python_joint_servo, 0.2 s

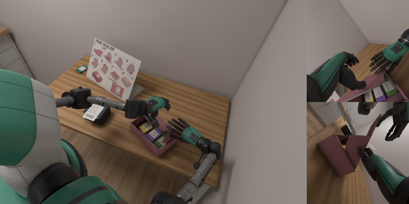R joints 50 27 -36 49 109 -77 -117, 588 -142 92, 35 47 -81, -27 88 40, 30, tips 55 104 74, 28 144 93, 5 154 102, -18 145 97, -40 123 85. L joints 60 15 -62 109 9 -97 64, 505 -41 256, 31 0 -95, -95 0 -31, 66, tips 15 -8 124, 21 -89 125, 4 -89 125, -12 -90 122, -27 -89 109. Torso joints 358. Base. Camera 73 -373 937, 50 45 -74, 71 -70 6
right.servo_j([0.873, 0.466, -0.629, 0.848, 1.908, -1.336, -2.038])
right.gripper.move(0.030)
right.move_thumb(0.055, 0.104, 0.074)
right.move_index(0.028, 0.144, 0.093)
right.move_middle(0.005, 0.154, 0.102)
right.move_ring(-0.018, 0.145, 0.097)
right.move_little(-0.040, 0.123, 0.085)
left.servo_j([1.043, 0.254, -1.091, 1.907, 0.163, -1.695, 1.122])
left.gripper.move(0.066)
left.move_thumb(0.015, -0.008, 0.124)
left.move_index(0.021, -0.089, 0.125)
left.move_middle(0.004, -0.089, 0.125)
left.move_ring(-0.012, -0.090, 0.122)
left.move_little(-0.027, -0.089, 0.109)
torso.move(0.358)
base.move(0.000, 0.000, 0.000)

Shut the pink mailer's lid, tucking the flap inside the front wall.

right.servo_j([0.873, 0.467, -0.629, 0.852, 1.907, -1.336, -2.040])
right.move_index(0.030, 0.145, 0.093)
right.move_middle(0.004, 0.154, 0.102)
right.move_ring(-0.018, 0.145, 0.098)
left.servo_j([1.037, 0.256, -1.094, 1.913, 0.159, -1.697, 1.126])
left.gripper.move(0.069)
left.move_thumb(0.015, -0.005, 0.124)
left.move_index(0.021, -0.088, 0.125)
left.move_little(-0.028, -0.091, 0.108)
